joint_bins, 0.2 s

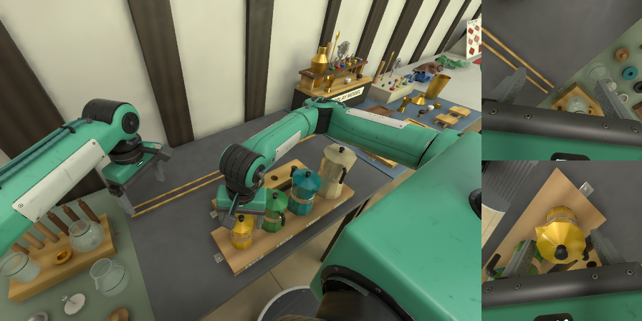R joints 82 -3 -84 108 -96 98 148, 366 144 116, 0 1 -100, 62 78 1, 83. L joints 108 61 -99 111 100 -94 -95, 526 325 198, -1 0 -100, -57 82 1, 102. Torso joints 583. Base. Camera 109 314 619, 62 -40 -68, -55 -84 0

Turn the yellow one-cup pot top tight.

133 128 130 128 133 129 129 193 128 128 128 128 128 129 128 237 129 128 128 128
